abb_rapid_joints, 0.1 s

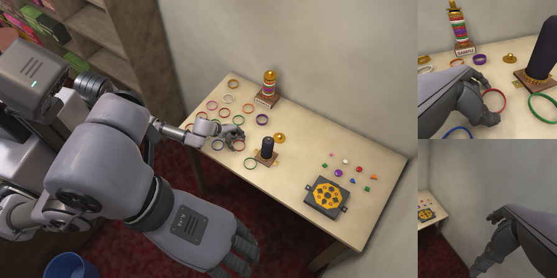R joints 118 -12 34 -2 -115 11, 603 -143 764, 0 0 -100, 100 0 0, 96, tips 15 -12 123, 26 105 124, 5 106 125, -16 106 122, -40 102 103. L joints -11 19 99 -13 -56 96, 455 440 12, 45 -20 -87, -32 -95 5, 37, tips 16 -9 125, 23 -79 126, 5 -44 74, -11 -40 66, -27 -37 59. Torso joints 508. Base. Camera 674 -231 1222, -25 46 -85, 94 34 -9
T_ROB_R: MoveAbsJ [118.2,-11.8,33.9,-2.0,-115.3,10.8], vmax, fine, tool0;
T_ROB_R: g_MoveTo 96.0;
T_ROB_R: Set_thumb [15.0,-12.0,123.1];
T_ROB_R: Set_index [25.9,105.4,124.4];
T_ROB_R: Set_middle [5.0,106.3,125.3];
T_ROB_R: Set_ring [-16.1,106.2,121.7];
T_ROB_R: Set_little [-39.7,102.0,103.2];
T_ROB_L: MoveAbsJ [-10.8,19.3,99.4,-13.0,-56.2,95.6], vmax, fine, tool0;
T_ROB_L: g_MoveTo 37.5;
T_ROB_L: Set_thumb [15.9,-8.9,124.5];
T_ROB_L: Set_index [23.4,-79.0,125.8];
T_ROB_L: Set_middle [5.0,-43.7,73.9];
T_ROB_L: Set_ring [-11.3,-39.9,66.0];
T_ROB_L: Set_little [-27.0,-37.5,59.2];
Set_torso [507.6];
Set_base [0.0,0.0,0.0];

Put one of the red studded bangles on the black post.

T_ROB_L: MoveAbsJ [-10.8,19.3,99.6,-13.3,-56.4,95.6], vmax, fine, tool0;
T_ROB_L: g_MoveTo 22.0;
T_ROB_L: Set_thumb [15.7,-18.2,123.6];
T_ROB_L: Set_index [22.4,-67.3,123.8];
T_ROB_L: Set_middle [5.0,-43.7,70.9];
T_ROB_L: Set_ring [-11.3,-39.9,63.5];
T_ROB_L: Set_little [-27.0,-37.5,57.3];
Set_base [0.0,-0.1,0.0];
